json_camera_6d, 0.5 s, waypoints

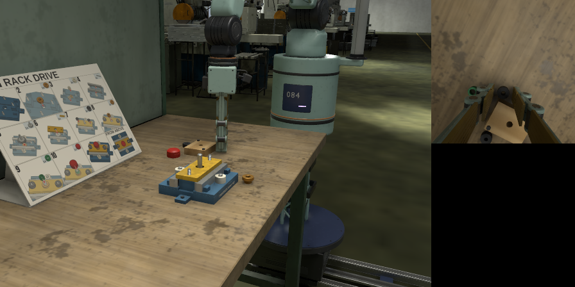R 20 -5 1276, -1 96 29, -7 29 -95, 43. Base. Camera 401, 1 -96 -30
{"arm": {"position": [0.020, -0.005, 1.276], "rotation": [0.997, 0.030, -0.066, -0.072, 0.292, -0.954], "gripper": 0.043}, "base": [0.000, 0.000, 0.000]}

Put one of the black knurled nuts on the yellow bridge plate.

{"arm": {"position": [0.019, -0.005, 1.276], "rotation": [0.997, 0.030, -0.066, -0.072, 0.292, -0.954], "gripper": 0.016}, "base": [0.000, 0.000, 0.000]}
